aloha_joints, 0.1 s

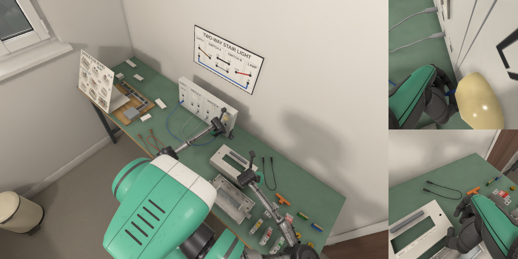R joints 75 48 -70 128 49 -99 137, 456 -101 177, 25 45 -86, 57 -78 -25, 14, tips 18 27 107, 17 68 108, 6 44 74, -10 40 66, -21 39 59. L joints 48 14 -25 71 12 -89 123, 660 198 51, 48 -44 -76, 2 -86 51, 0, tips 15 -36 105, 19 -56 108, 6 -45 63, -10 -43 56, -22 -42 51. Torso joints 291. Base. Camera -69 -167 1146, 46 38 -80, 66 -75 2
[0.844, 0.243, -0.431, 1.233, 0.214, -1.561, 2.153, 0.00, 0.015, -0.036, 0.105, 0.019, -0.056, 0.108, 0.006, -0.045, 0.063, -0.010, -0.043, 0.056, -0.022, -0.042, 0.051, 1.308, 0.843, -1.224, 2.238, 0.861, -1.728, 2.397, 0.15, 0.018, 0.027, 0.107, 0.017, 0.068, 0.108, 0.006, 0.044, 0.074, -0.010, 0.040, 0.066, -0.021, 0.039, 0.059, 0.291, 0.000, 0.000, 0.000]

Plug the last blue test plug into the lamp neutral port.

[0.824, 0.252, -0.426, 1.274, 0.215, -1.574, 2.154, 0.00, 0.021, -0.060, 0.089, 0.025, -0.033, 0.090, 0.006, -0.045, 0.063, -0.011, -0.043, 0.056, -0.021, -0.041, 0.051, 1.308, 0.844, -1.223, 2.241, 0.861, -1.729, 2.398, 0.15, 0.018, 0.026, 0.108, 0.017, 0.067, 0.108, 0.006, 0.044, 0.074, -0.010, 0.040, 0.065, -0.021, 0.039, 0.059, 0.291, 0.001, 0.000, -0.001]
